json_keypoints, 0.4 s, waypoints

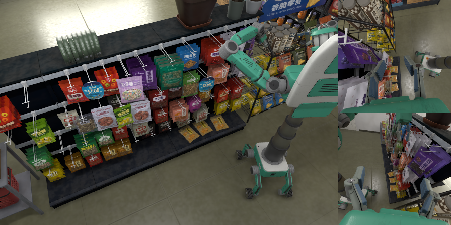R 479 -83 1343, -8 90 -43, 100 9 0, 116. L 488 206 1311, 30 -50 -82, -86 -51 -1, 46. Base. Camera -1113 985 2389, 65 -1 -76, -3 -100 -2
{"right": {"points": [488.1, -191.3, 1394.3, 410.9, -89.1, 1343.1, 546.4, -77.3, 1343.2]}, "left": {"points": [452.2, 265.6, 1408.9, 459.7, 189.4, 1310.8, 516.5, 222.9, 1311.3]}, "base": [0.0, 0.0, 0.000]}

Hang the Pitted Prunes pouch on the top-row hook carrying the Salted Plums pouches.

{"right": {"points": [488.5, -191.4, 1394.0, 411.5, -89.0, 1342.9, 547.0, -77.3, 1343.1]}, "left": {"points": [433.4, 257.6, 1409.7, 439.9, 181.3, 1311.6, 496.9, 214.5, 1311.7]}, "base": [-0.1, 0.2, 0.000]}
